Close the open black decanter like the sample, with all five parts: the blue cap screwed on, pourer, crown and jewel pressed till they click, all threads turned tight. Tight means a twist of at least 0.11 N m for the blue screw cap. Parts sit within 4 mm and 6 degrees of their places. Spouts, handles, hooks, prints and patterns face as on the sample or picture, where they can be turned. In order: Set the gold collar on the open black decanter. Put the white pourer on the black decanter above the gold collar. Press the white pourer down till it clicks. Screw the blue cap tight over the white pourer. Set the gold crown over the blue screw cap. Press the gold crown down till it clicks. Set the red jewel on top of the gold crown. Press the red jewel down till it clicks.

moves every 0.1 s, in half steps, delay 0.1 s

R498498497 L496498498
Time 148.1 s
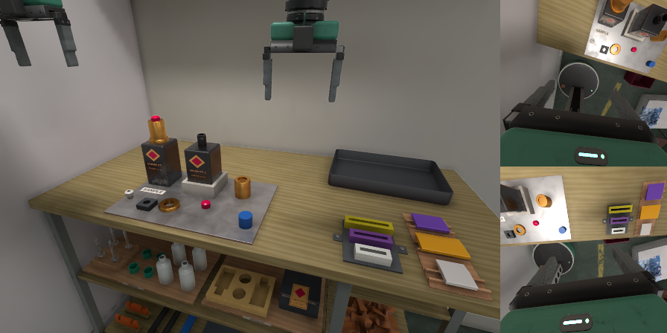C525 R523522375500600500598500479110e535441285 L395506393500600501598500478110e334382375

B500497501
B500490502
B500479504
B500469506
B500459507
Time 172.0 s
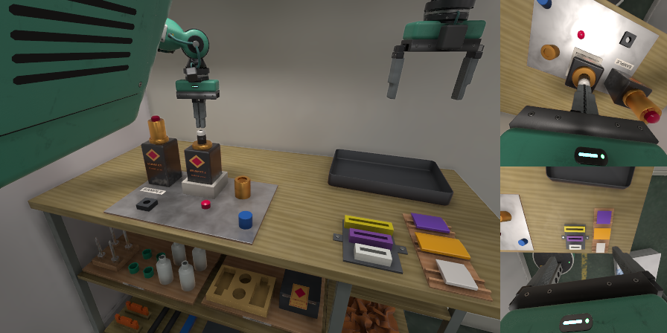C525 R584522376500600500599500488110e604441288 L464551431500600500401500512003e380466402

hold
hold
hold
hold
hold
L500488493500496500540
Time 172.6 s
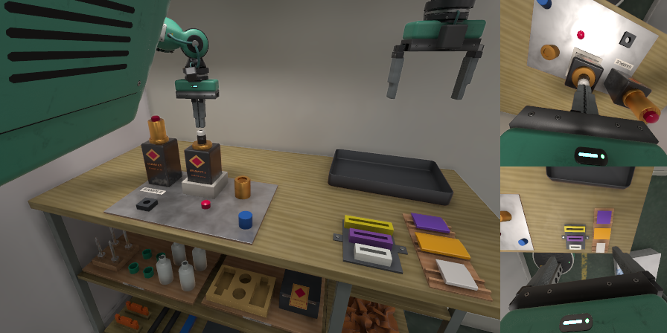C525 R584522376500600500599500488110e604441288 L464551432500600500401500512003e380466402

L508480486500492500540
L520494468502482499537
L532516449500472500500
L539540435500468500500
L545552429500468500500
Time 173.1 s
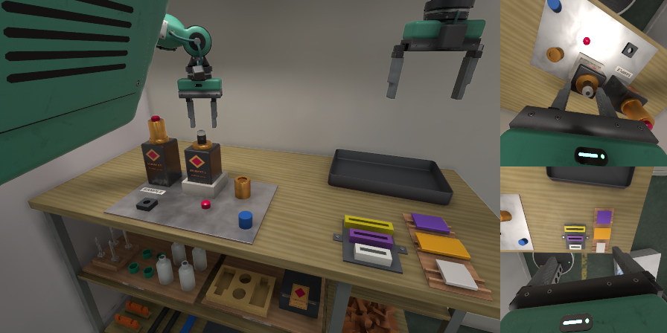C525 R584522376500600500599500488110e604441288 L469551424500600500400500496050e385467402

L547558425500468500500
L545558426500466500500
L545556429500466500500e558534491
L546556428500468500500
L546556428502468499500
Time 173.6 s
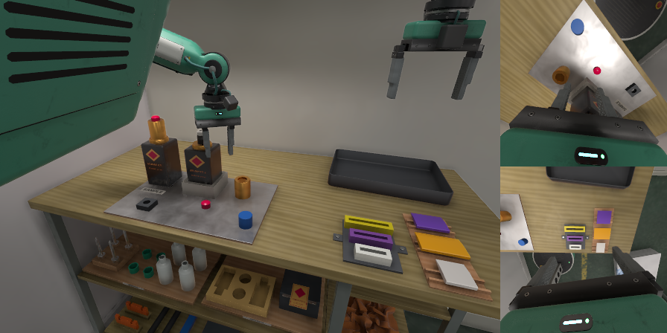C525 R584522376500600500599500488110e604441288 L482567405499600500406499466050e398476400

L546558428502468499500
L543558430500474500500
L541558434500482500500
L532554449500490500500
L521550463
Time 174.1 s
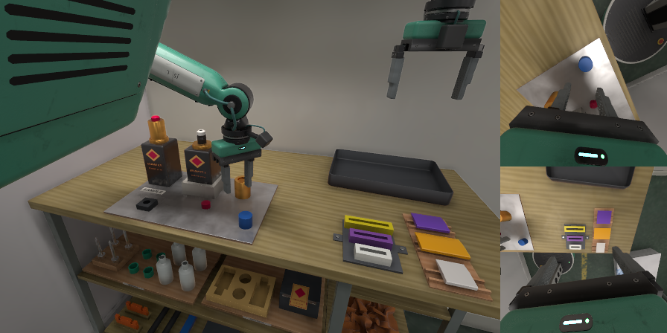C525 R584522376500600500599500488110e604441288 L494583387499600500416500446050e412488395

L512540478
L504530488
L500516496
hold
hold
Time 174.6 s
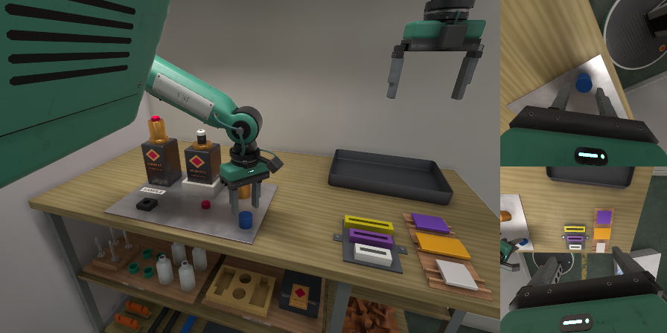C525 R584522376500600500599500488110e604441288 L497591383499600500416499445050e415493392

hold
hold
hold
L497496499
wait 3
L498512497
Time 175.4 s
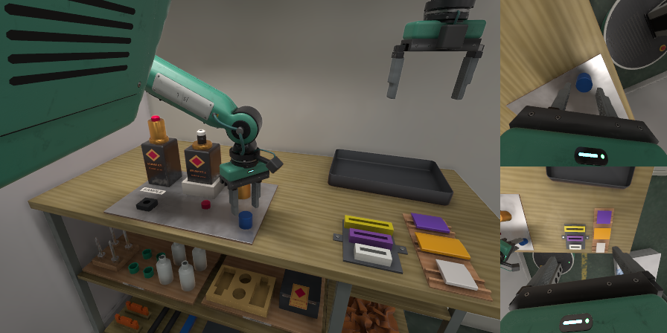C525 R584522376500600500599500488110e604441288 L497591383500600500416500445050e415493392

L497524495
L498528497
L498524497
L498520497
L499514498
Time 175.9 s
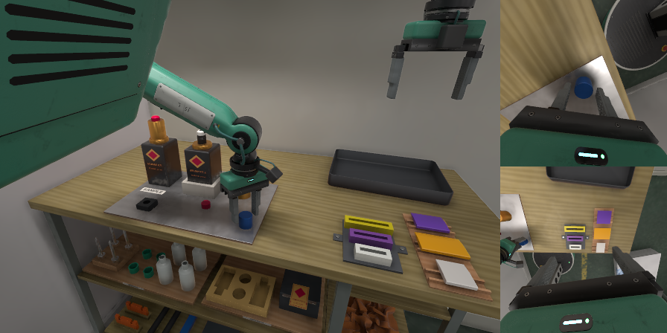C525 R584522376500600500599500488110e604441288 L497598383499600500416499445050e416497390

L499506498
hold
hold
L497498499502500499480
hold
hold
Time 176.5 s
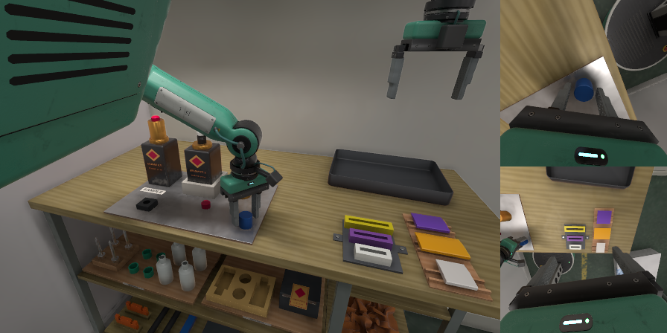C525 R584522376500600500599500488110e604441288 L497599383500600500416500445035e416498390

hold
L497496499
L495484503500496500500
L489470512500490500500
L477452527500482500500
L466436543500472500500
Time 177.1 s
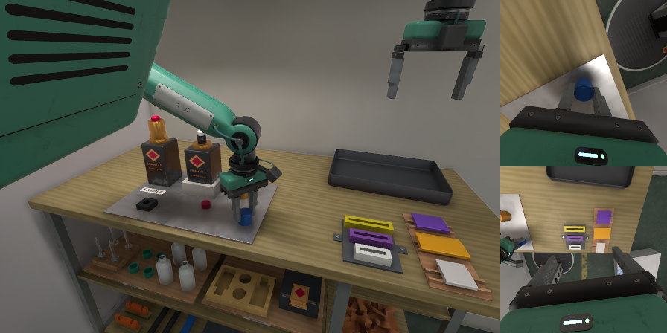C525 R584522376500600500599500488110e604441288 L495595385500600500419500441035e413494393

L461424554500468500500e454448529
L457420558500468500500e451446527
L458418560500468500500e453448523
L456418561498468501500
L456418561498468501500
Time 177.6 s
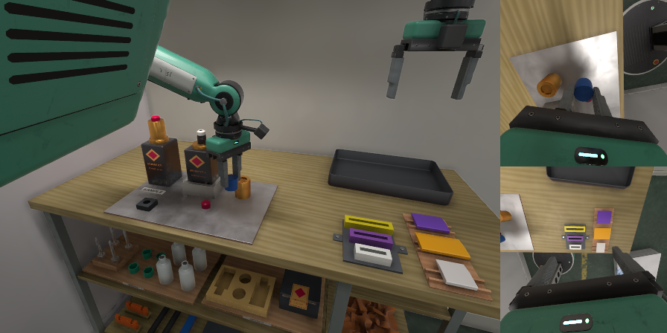C525 R584522376500600500599500488110e604441288 L485575400500600501439500420035e399480400

L454418562500468500500
L454420562500468500500
L453422563500468500500
L452424566501466502500
L454428565501466502500
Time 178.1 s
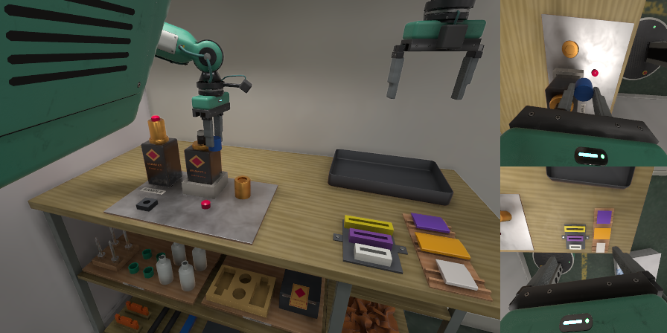C525 R584522376500600500599500488110e604441288 L474553417500600500465500406035e385468402

L457440558500468500500
L463456550500470500500
L470482535500472500500
L482504521500476500500
L491508508500486500500
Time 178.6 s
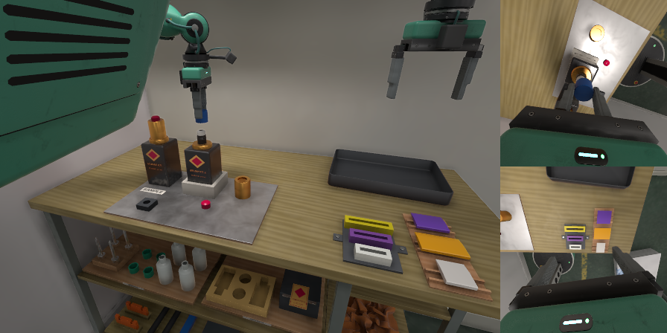C525 R584522376500600500599500488110e604441288 L464543431500600499493499400035e379464402

hold
hold
hold
hold
L496500498
hold
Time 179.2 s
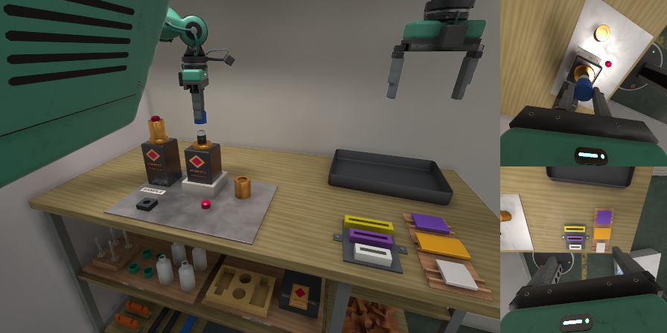C525 R584522376500600500599500488110e604441288 L464544432500600500497500400035e379464402

L498500497
hold
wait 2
L497510495
L497522495
L495526496
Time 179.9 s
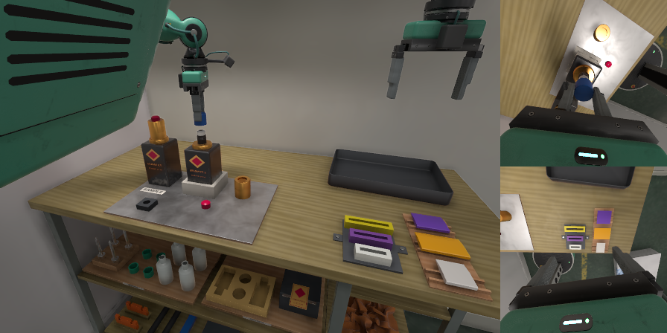C525 R584522376500600500599500488110e604441288 L464546431500600499497499400035e379466402

L496522498
L496520498
L498518497502498499500
L499516498
L499514498
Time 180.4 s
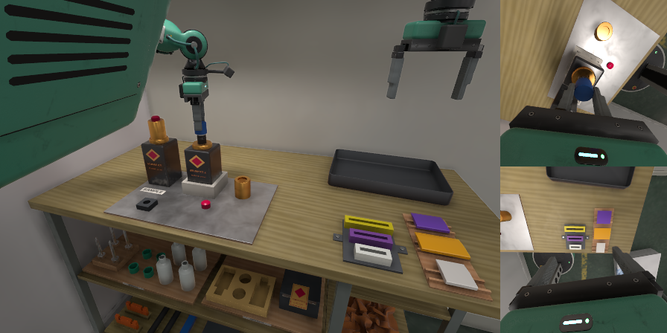C525 R584522376500600500599500488110e604441288 L464552431500600500498500400035e379469402

L497512499
L496510498
hold
hold
hold
L496506498500524500500
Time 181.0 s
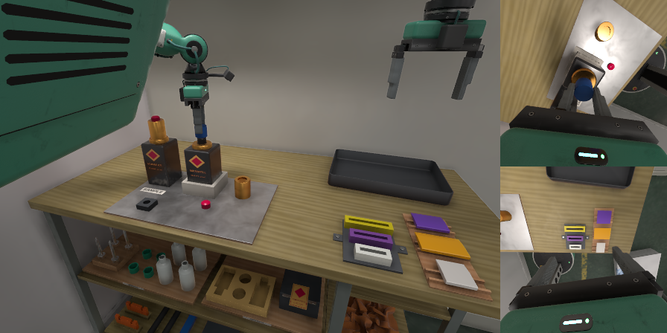C525 R584522376500600500599500488110e604441288 L464554431500600500498500400035e380470402

L498506497500550500500
L498506497500578500500e513500501
L498506497500600500500
L498506497500612500500
L498506497500614500500
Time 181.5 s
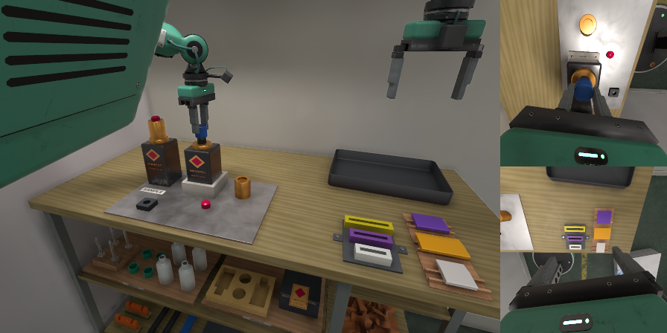C525 R584522376500600500599500488110e604441288 L464554431500600500440500420035e380469402

L498506497499614498500
L498506497499614498500
L497506495499614498500
L497506495499610498500
L495506496499584498500
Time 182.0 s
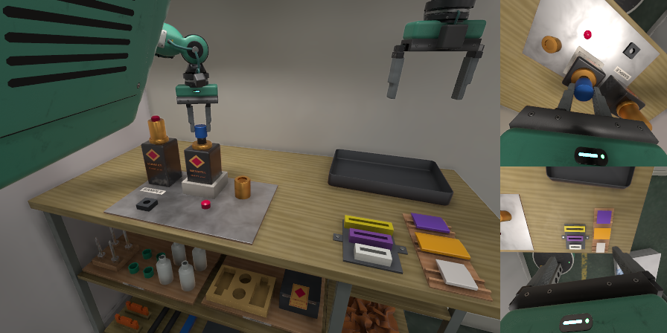C525 R584522376500600500599500488110e604441288 L464554431500600501401500510035e380470402

L495506496499556498500
L495506496497542499500
L495506496497538499500
L495506496499538498500
L495506496499544498500e502502499
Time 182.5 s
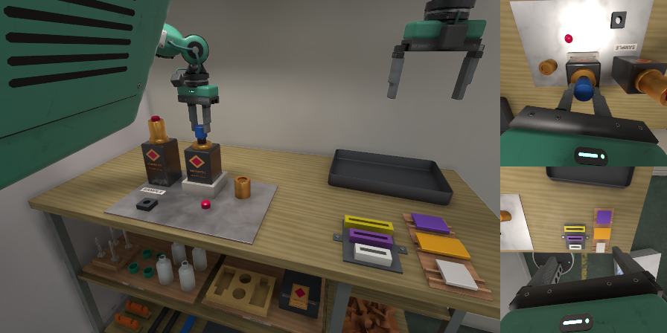C525 R584522376500600500599500488110e604441288 L464554431500600501417500555035e380471402

L495506496497568499500
L495506496497596499500
L495506496497610499500
L495506496497614499500
L493506497497614499500
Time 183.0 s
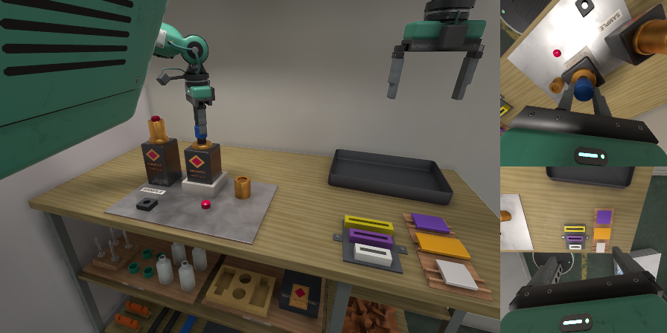C525 R584522376500600500599500488110e604440288 L464554431500600501477499597035e380470402

L493506497497614499500
L493506497497614499500
L493506497498612501500
L494506499498614501500
L494506499498614501500e507502500
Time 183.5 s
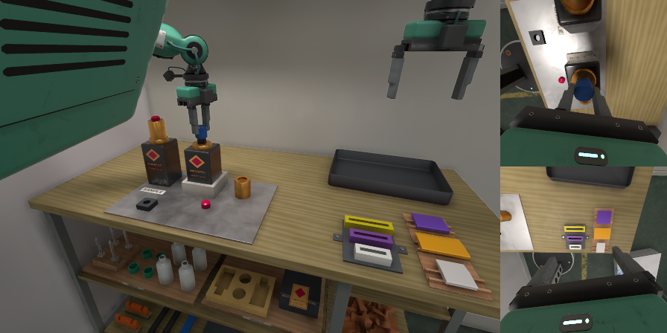C525 R584522376500600500599500488110e604440289 L464554431500600501572499569035e379471402

L494506499498614501500
L494506499498614501500
L494506499498612501500
L494506499498614501500
L496506500498614501500
